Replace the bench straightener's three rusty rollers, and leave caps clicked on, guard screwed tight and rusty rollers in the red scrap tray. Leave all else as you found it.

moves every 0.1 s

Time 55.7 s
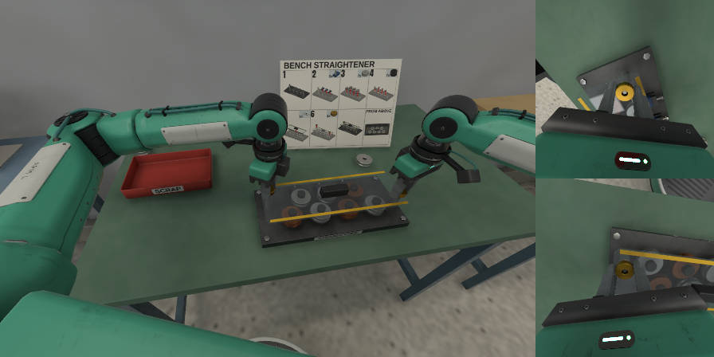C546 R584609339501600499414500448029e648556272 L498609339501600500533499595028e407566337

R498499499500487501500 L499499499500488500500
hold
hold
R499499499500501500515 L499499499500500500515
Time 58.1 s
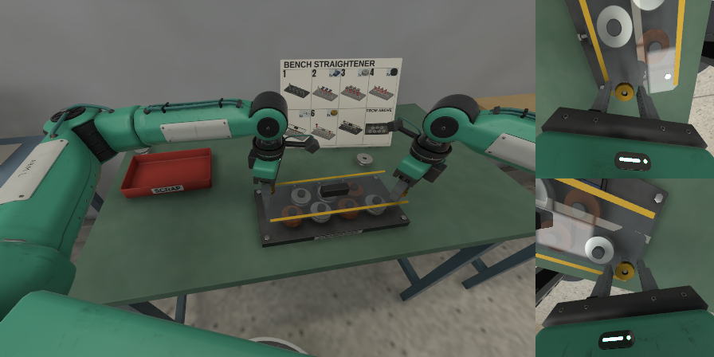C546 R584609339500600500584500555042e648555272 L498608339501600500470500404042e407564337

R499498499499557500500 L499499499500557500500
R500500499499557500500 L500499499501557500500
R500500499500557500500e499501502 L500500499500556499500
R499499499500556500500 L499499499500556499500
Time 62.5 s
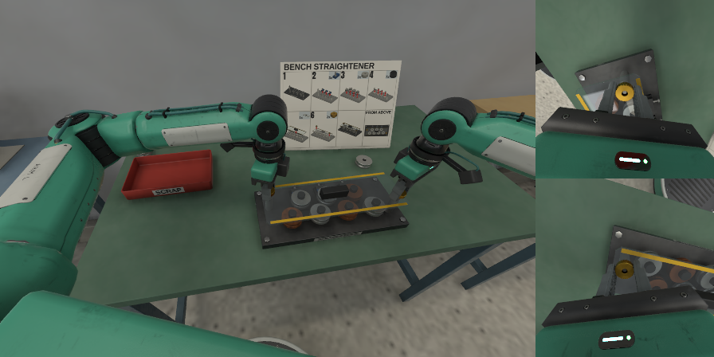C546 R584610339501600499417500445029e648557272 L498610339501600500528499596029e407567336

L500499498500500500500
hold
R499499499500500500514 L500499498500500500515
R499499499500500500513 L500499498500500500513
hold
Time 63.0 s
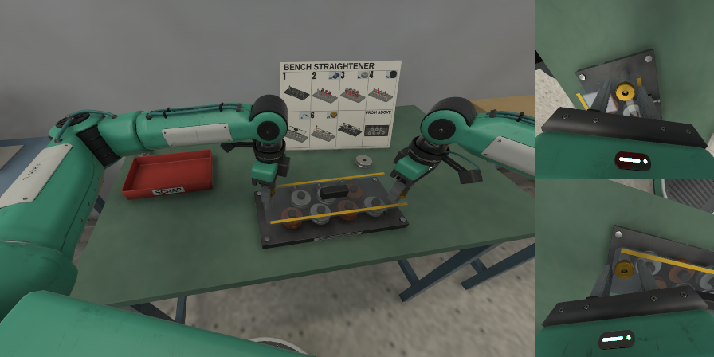C546 R584610339501600499417500444042e648557272 L499610339500600500528500596042e407567337

hold
R499499499500513500500 L499499500500513500500
R499499499500535500500 L499499500500535500500
R499499499500551500500 L499499499500551500500
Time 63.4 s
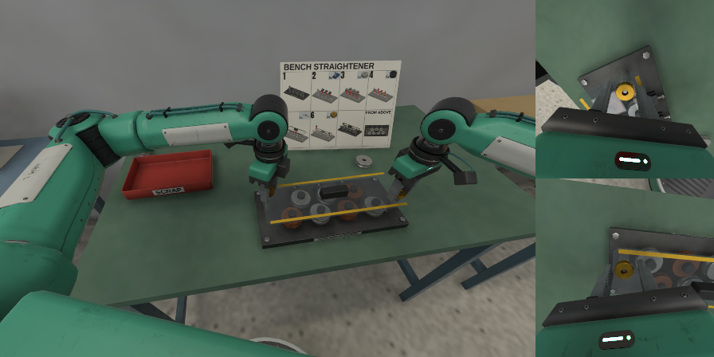C546 R584610339500600499406500465042e648558272 L499610339500600500550500587042e407567337

R500499499500556500500e500499501 L499500499500556499500
R500499499500556500500 L500500499500556499500
R499498499500556500500 L499499499500556500500e502495501
R499499499500557500500e499500502 L499499499500557500500
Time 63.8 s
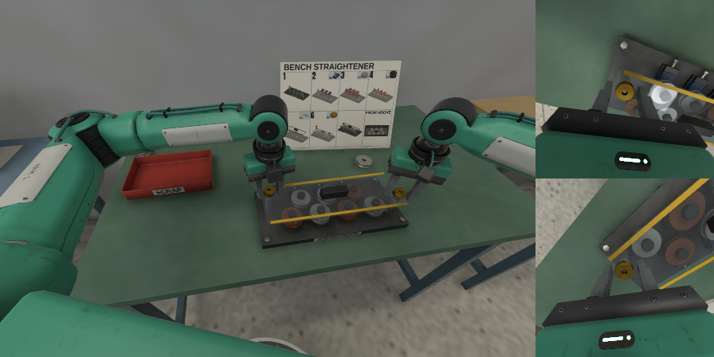C546 R584610339500600499407500536042e648558272 L499610339501600500595499532042e407566337

R500499499500557500500 L499499500500557499500
R499499499500556500500 L499499499500556499500
R499499499500556500500e499500502 L499499499500556500500
R499498499500556500500 L500499499501556500500
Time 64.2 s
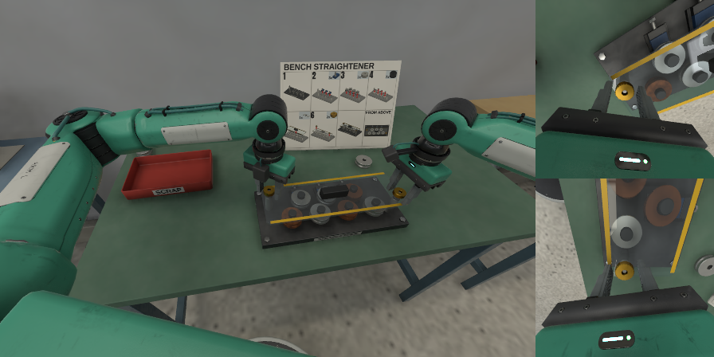C546 R584610339500600500474500597042e648558272 L498610339500600500581499442042e407565337

R499499499499556500500 L500499499501556500500
R499500499499556500500e500501503 L499499499500556500500e499499500
R499499500500557500500 L499499500500557499500
R500498499500557500500e500499502 L499500499500557499500
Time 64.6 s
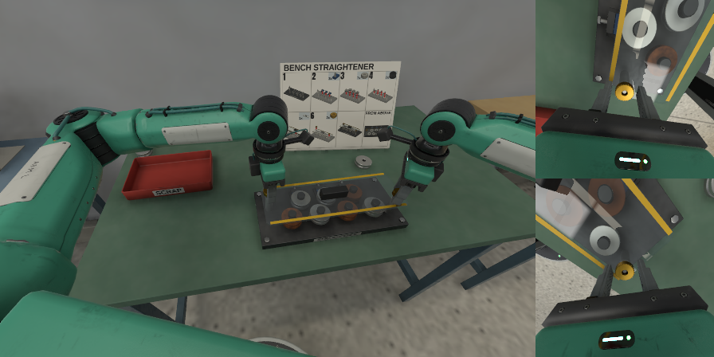C546 R584611339500600500555500584042e648558272 L499610339501600500511500401042e407565337

R500499498500556500500 L499500498500556500500e501497501
R499499499500556500500 L500499499501556500500
R499499499500556500500e499499502 L500498500501556499500
R499499499500556500500 L499499499500556499500
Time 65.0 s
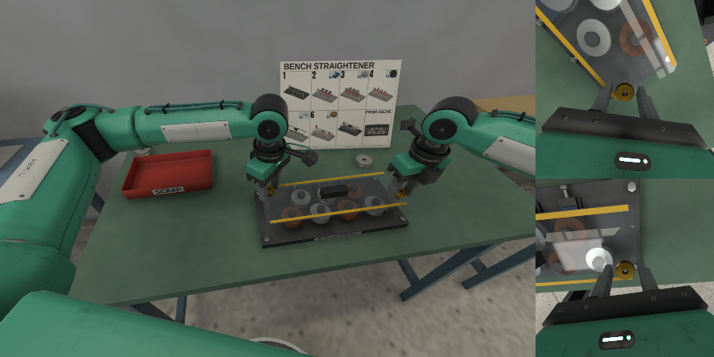C546 R584610339500600500599500516042e648557272 L499610339501600500434501425042e407564337

R499499499500557500500 L499499499500557500500
R499500499499556501500e499501503 L499500499500556500500
R500499500500556501500 L499499499500557500500
R500498499500557500500 L499499499500557499500e500497500
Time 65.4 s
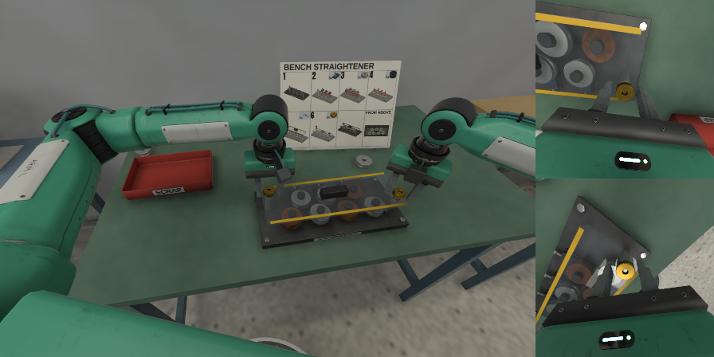C546 R584610339500600500578500437042e648557272 L498610339500600500400500499042e407564337

R499499499500557500500 L500499499500556499500
R499499499500544500500e499499503 L499499499501544499500
R499499499500521500500 L499499499501522500500
hold
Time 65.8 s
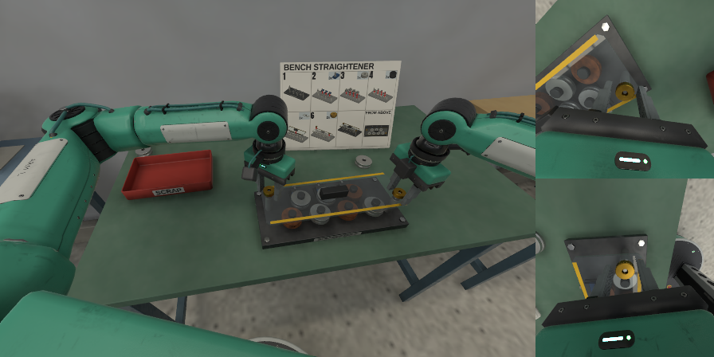C546 R584610339500600500528500404042e648557272 L498610339500600500418500557042e407563337

hold
R500499499500500500482 L500500500500499499482
hold
hold
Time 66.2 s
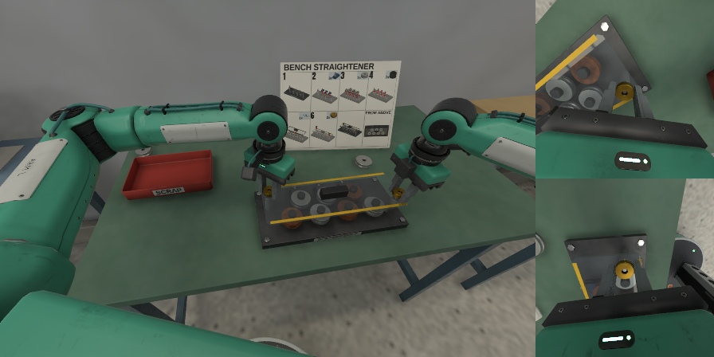C546 R584610339500600500527500404029e648557272 L499610339501600500417500556029e407563337

hold
R499499500500496500500 L499499499500496500500
R499499500500477500500 L499499499500477500500
R499499500501456500500 L500499499500456500500
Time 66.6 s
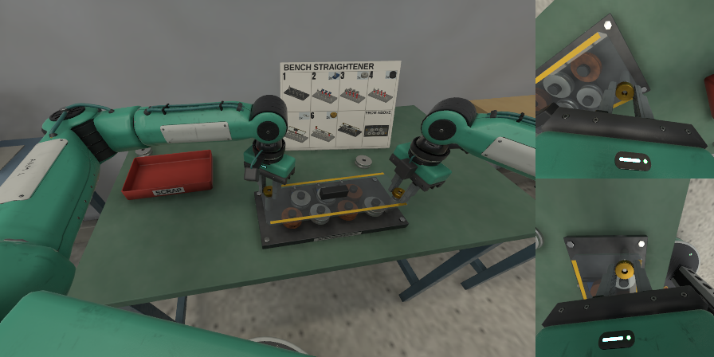C546 R584610339500600499540499408029e648557272 L498610339501600500410500544029e407563337

R499499500501445500500e500499502 L500499499500446500500e501500500
R499499500501443500500 L500499498499444500500
R499499500501443500500 L500499498499444500500
R499499500501443500500 L500499498499444501500
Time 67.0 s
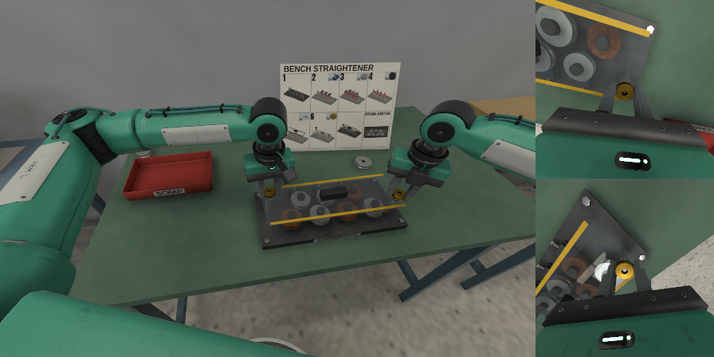C546 R585611339500600500590500457029e648559272 L499611339501600500403501475029e407565337

R499499500501443500500e500500502 L500499499500444501500e501501501
R499499500501443500500 L500499499500443500500
R498499500500443500500 L500499499500443500500
R498499500500443500500e500500502 L500499499499443500500e500501500
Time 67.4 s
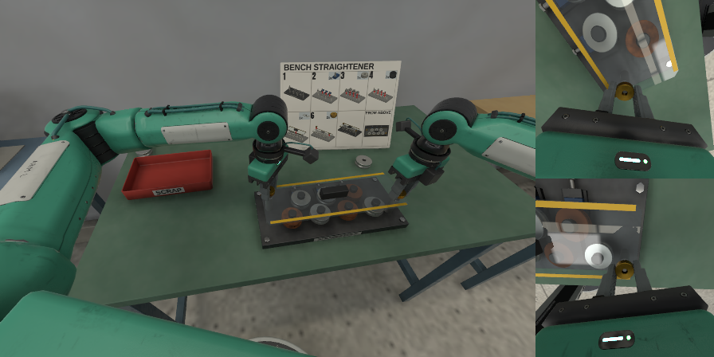C546 R585610339501600499588500547029e648558272 L499610339500600501463501407029e407565337

R498499500501442500500 L500499499499443500500
R498499500501443500500 L500499499500444500500
R498499500500443500500e499499502 L500499499500444500500e500503500
R498499500500443500500 L500499499499444500500
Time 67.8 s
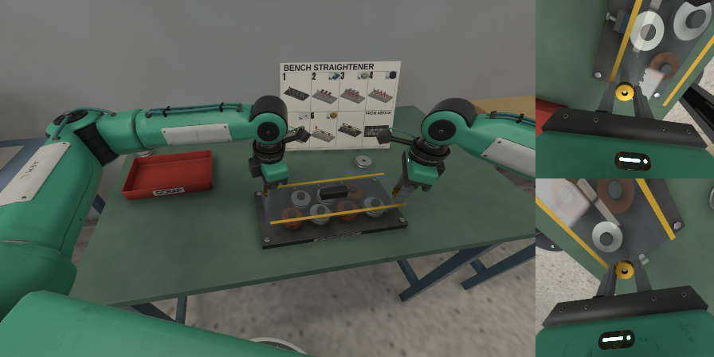C546 R585611339501600499524501597029e648558272 L498610339500600501545500410029e407566337

R498499500501443501500 L500499499499444500500e500501500
R498499499501443501500 L500499499500443500500
R498499499501443500500 L500499499500443500500
R498499499500443500500e499500503 L500499499500444500500
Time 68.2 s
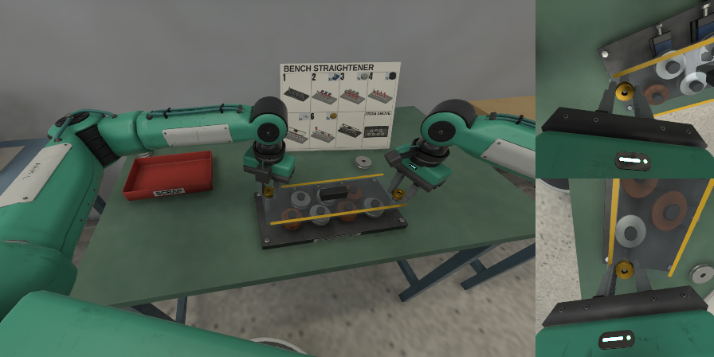C546 R585611339500600500444501583029e648559272 L499611339500600500596500473029e407567337

R498499499500442500500 L500499499500443500500e502500501
R498499499501443500500 L500499499500444500500
R498499499501443500500e500500502 L500499499500444500500
R498499499500443500500 L500499499500443500500
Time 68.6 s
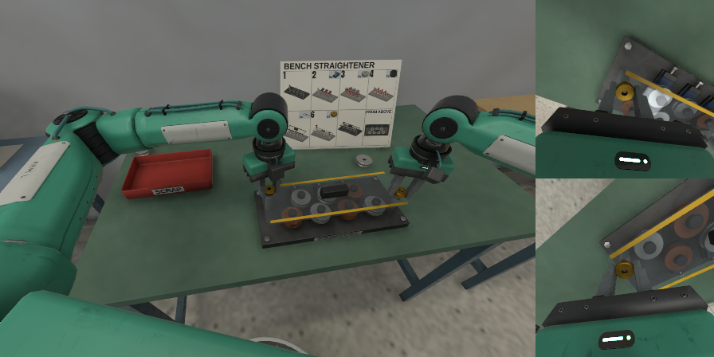C546 R585609339501600500401501512029e648557272 L499609339500600500584499554029e407565337

R498499499500444500500 L500499498500444500500
R498499499500447500500e500500502 L500499498499448500500
R499499499500466500500 L500499498499467500500
L500499498500488500500
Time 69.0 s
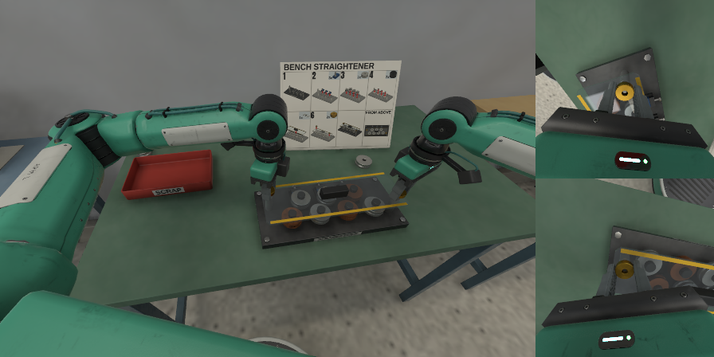C546 R584610339501600500416500446029e648557272 L499610339501600500530500595029e407567337

R499499499500498500500
hold
R499499499500500500514 L500499499500501500514
R499499499500500500513 L500499499500501500513
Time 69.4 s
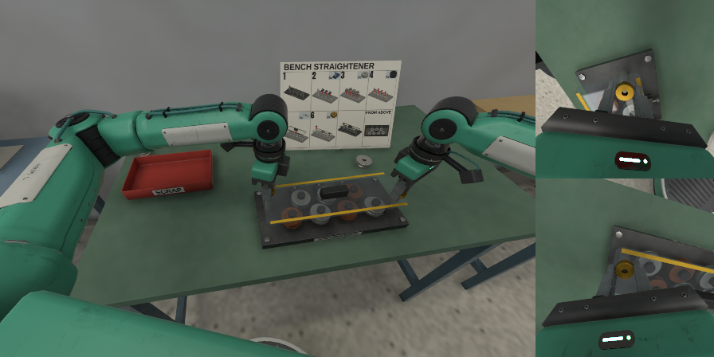C546 R584610339501600500417500445032e648557272 L499610339501600500528499596039e407567337

L499499499
hold
R499499499500504500500 L499500499500504500500
R499499499500523500500 L499500499500523500500
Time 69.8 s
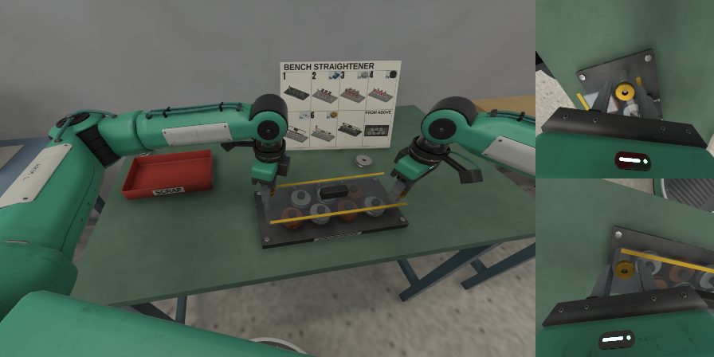C546 R584610339501600499416500445042e648557272 L499610339500600500529499596042e407567337

R499499499500544500500 L499499499500544500500
R499499499500554500500e500499502 L499499499500554500500e499498500
R500499499500556500500 L499499499500556500500
R500499499500557500500 L499499499500557499500
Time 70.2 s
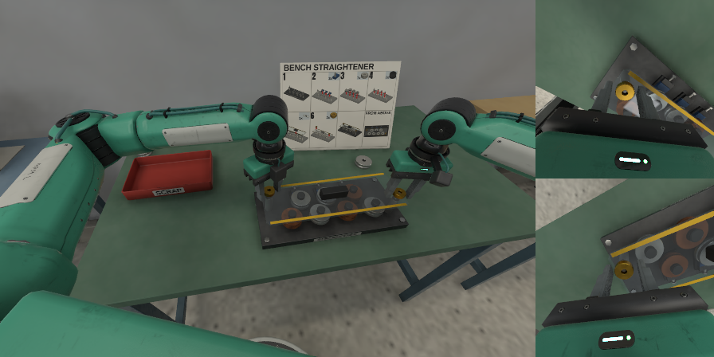C546 R584610339500600499401500516042e648558272 L498610339500600500586500550042e407567337

R499500499500556500500e500500502 L500500499500556499500e499499500
R499499500500556500500 L500500500500556500500
R499498499500556500500 L499499499500556500500
R499499499500556500500e500501502 L499499499500556500500
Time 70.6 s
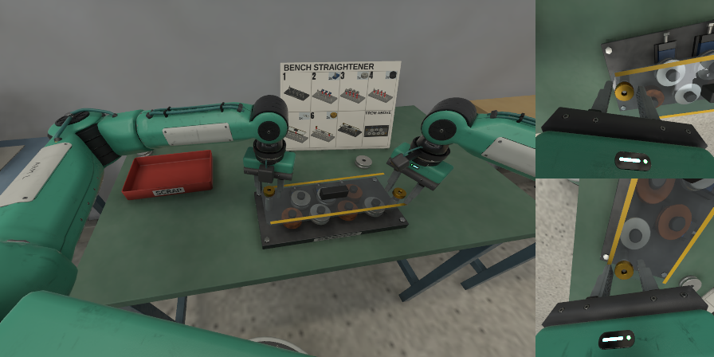C546 R584610339500600500445500584042e648558272 L499610339500600500596500470042e407566337

R499499499500557500500 L499499499500557499500e499498500
R499499499500556500500 L499499499500556499500
R500499499499557500500 L499499499501557500500
R500499499499557500500e500499503 L499500499501557500500e502497501
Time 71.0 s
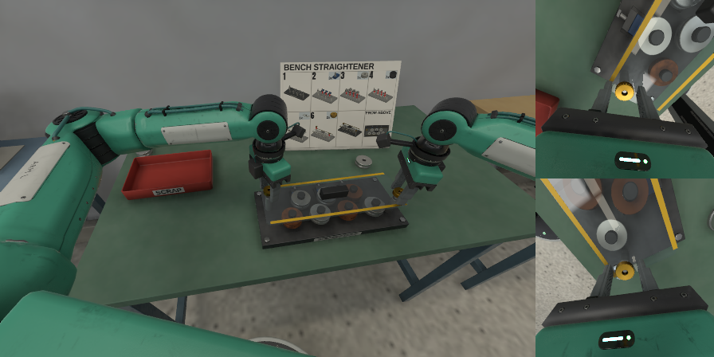C546 R584610339500600500526500596042e648558272 L499610339500600500541500409042e407565337

R499499499500556500500 L500499499500556500500
R499499499500556500500 L499499499500556500500
R499499499500557500500 L499499499500557499500
R500499499500557500500e500499503 L499500499500557499500e500497500
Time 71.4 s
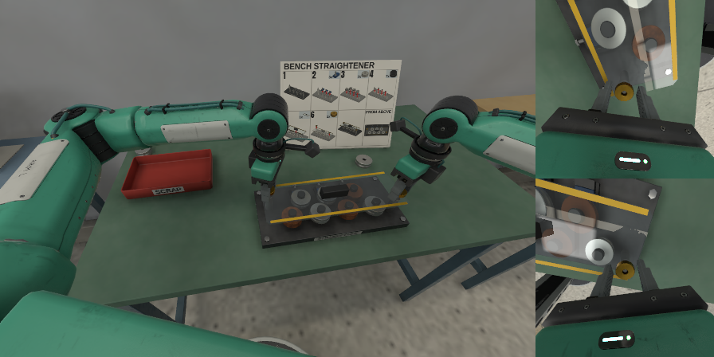C546 R584609339500600500589500545042e648557272 L498609339500600500460500408042e407564337

R499499499500557500500 L499500499500557500500
R499499499500557500500 L499499499501557500500
R499500499500556500500e499500502 L500499499500556499500
R499499500500556501500 L499499500500556499500
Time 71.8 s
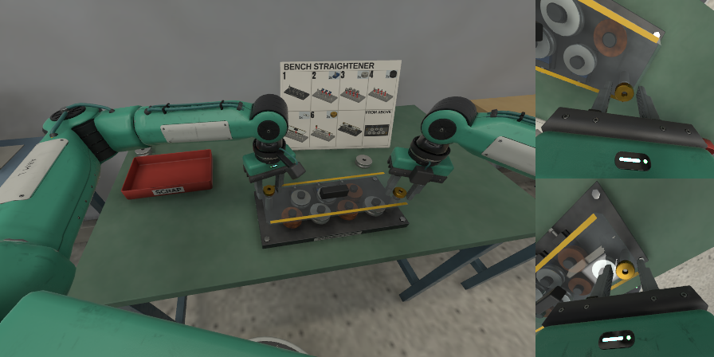C546 R584610339501600500596499474042e648557272 L498610339500600500409500459042e407563337

R499498499500556501500 L499499500500556499500
R500499498500556500500e500500501 L499500499500556500500
R500499499500553500500 L500499499501553500500
R499499500500533500500 L499499499501533499500
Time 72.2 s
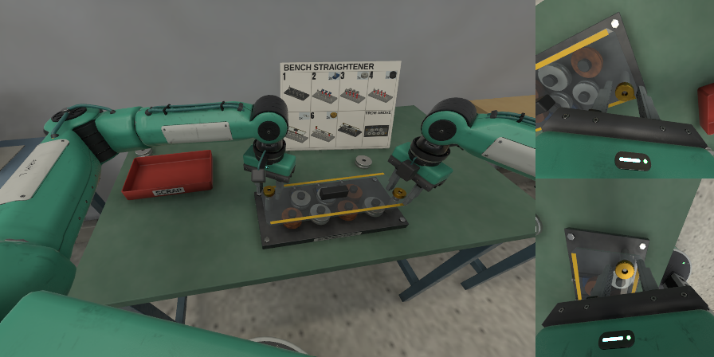C546 R584610339500600500538500408042e648557272 L499610339500600500412500547042e407564337

R499499499500513500500 L499499499500513499500
hold
hold
R500499499500499500482 L500500499500499500482
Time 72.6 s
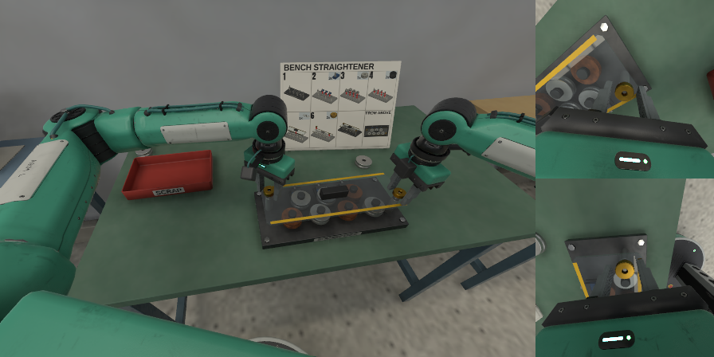C546 R584610339500600500527500404042e648558272 L498610339501600500418500557042e407564337

hold
R499499499500500500500
L499499499
R499499499500496500500 L499499499500496500500
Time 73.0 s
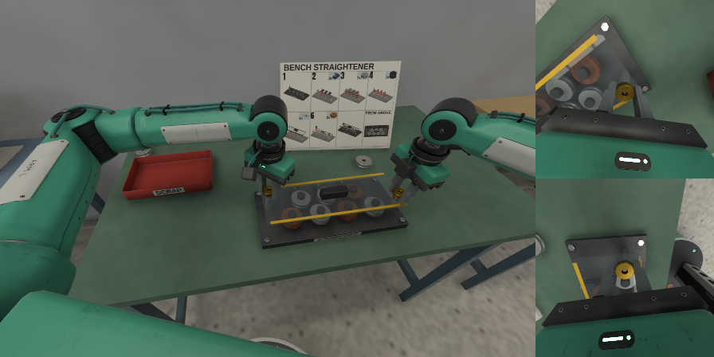C546 R584610339500600500527500404029e648558272 L498610339501600500417500556029e407564337

R499499499500477500500 L499499499500477500500e500498500
R499499499500456500500 L499499499500456500500
R499499500500446500500 L499499499500446501500
R499499500500443500500e499500503 L499499499500444501500
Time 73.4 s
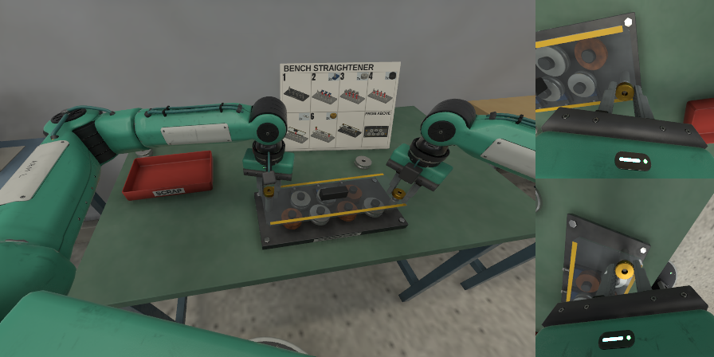C546 R584611339500600499573499431029e648559272 L498611339501600500400501507029e407565337

R499499500501443500500 L499499499500443500500e500500500
R499499500501444500500 L499499499500443500500
R499499500500444500500 L499499499500444501500
R499499500500443500500 L499499499499444501500
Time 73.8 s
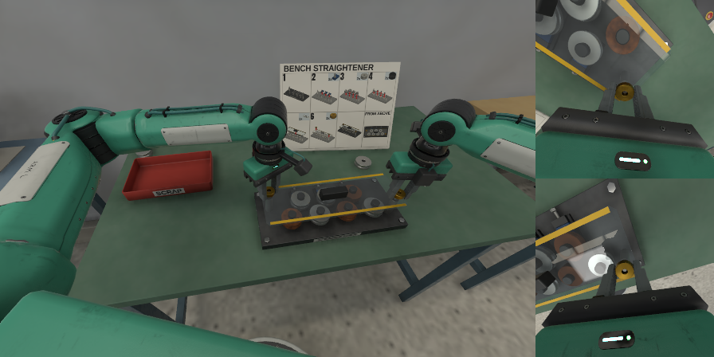C546 R584611339500600499600500509029e648558272 L498611339500600501429501430029e407565337

R499499500501444500500e500500502 L499499499499444500500e500500500
R498499500501444500500 L499499499500443500500
R498499500501444500500 L499499499500443501500
R498499500501443500500e500500502 L499499499499444500500
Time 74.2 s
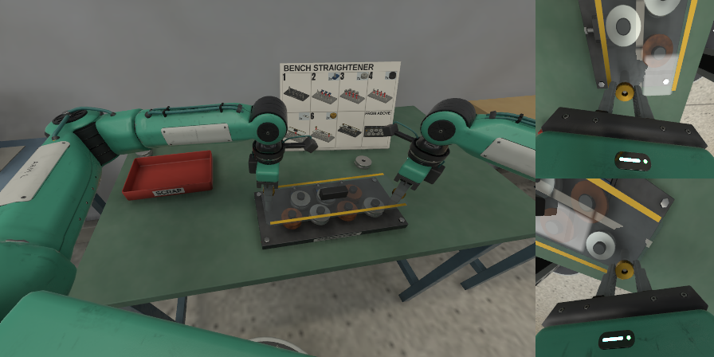C546 R584611339501600499569500573029e648558272 L498611339500600500494500400029e407565337

R498499500501443500500 L499499499500444500500e500502500
R498499500501443500500 L499499499500443500500
R498499499501444500500 L499499499499444500500
R498499499501444500500 L499499499499444500500e500500500
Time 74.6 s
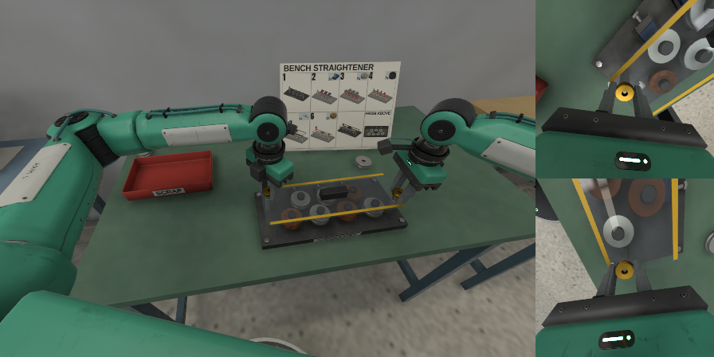C546 R585611339501600499481501598029e648558272 L498611339500600500577500436029e407566337

R498499499500444500500 L499499499500444500500
R498499499500443500500 L499499499500443500500
R498499499501443501500e500500501 L499499499500443500500
R498499499501444501500 L499499499500444500500e500501500
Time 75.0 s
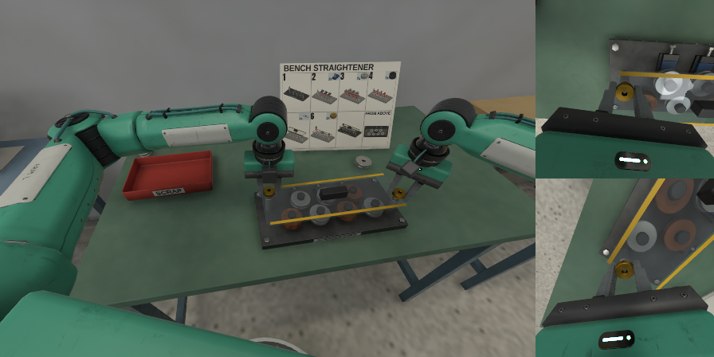C546 R584610339501600500414501552029e648558272 L498610339501600500599499515029e407567337

R498499499500444500500 L499499499500444500500
R498499499500443500500 L499499499500443501500
R498499499500443500500 L499499499499443501500
R498499499500447500500 L499499499500447500500e502500501
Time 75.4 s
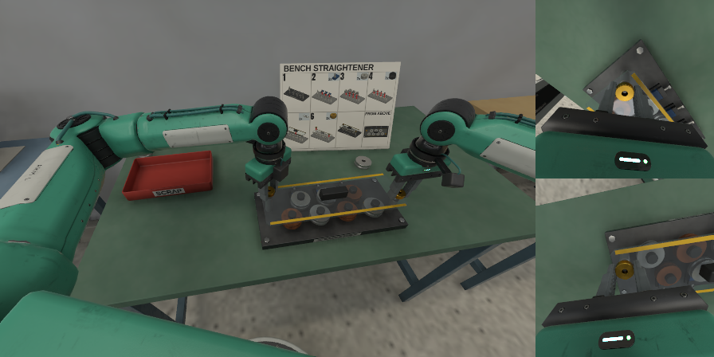C546 R584611339501600499404501472029e648558272 L498611339500600500556500583029e407568337

R499499499500466501500e500500501 L499499499500466500500
hold
R499499499500498500500
L499499499500500500500
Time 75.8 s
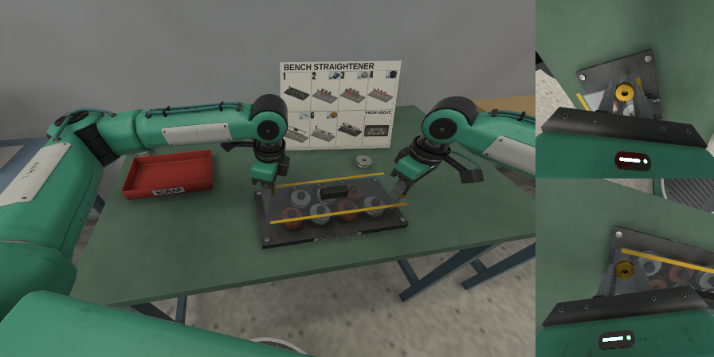C546 R584610339500600499417500444029e648557272 L498610339500600500529500596029e407566337

R499499499500500500514 L499499499500500500514
R499499499500500500513 L499499499500500500513
hold
hold
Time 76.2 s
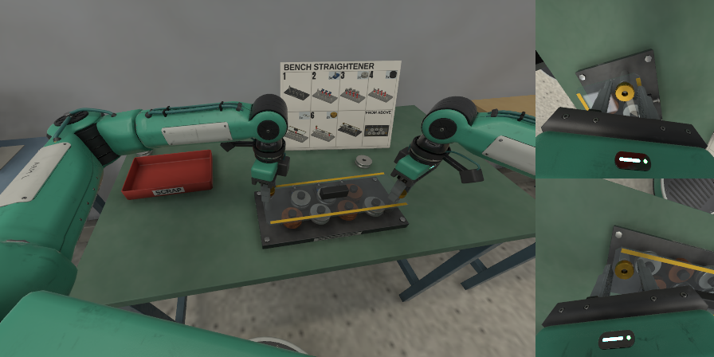C546 R584610339500600499417500444042e648557272 L498610339500600500529500596042e407566337

R499499499501504500500 L500499499500504500500
R499499499500524500500 L500499499500523500500
R499499499500544500500 L499499499500544500500
R499499500500554500500e499500503 L499500499500554499500
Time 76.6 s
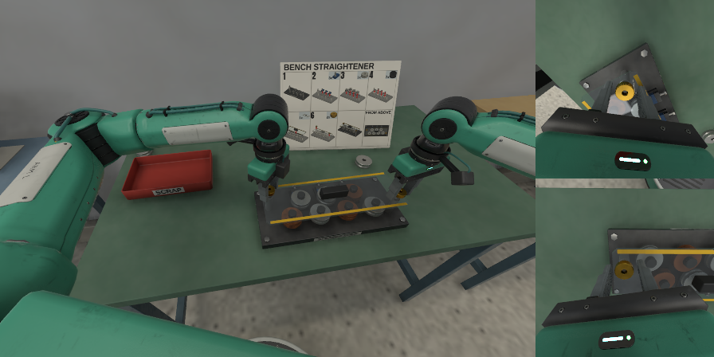C546 R584610339500600499406500465042e648558272 L499610339500600500550500587042e407566337

R499499499500556500500 L499500499500556499500
R499499499500556500500 L499499499500556500500
R500499499500556500500e500500501 L499499499500556500500
R500499499500557500500 L500499499500557499500
